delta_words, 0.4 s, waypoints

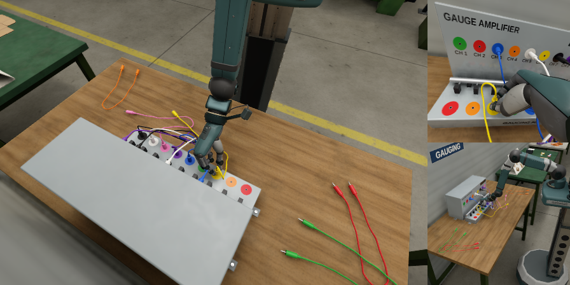R 2 549 268, 30 86 -41, -80 0 -60, 0, tips 15 37 125, 16 58 126, 7 44 69. Camera 1447, -1 83 55, 100 1 0

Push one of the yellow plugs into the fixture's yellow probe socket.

R right 3 down 14 away 5 tipaway 0t505535483i507466482m500500497
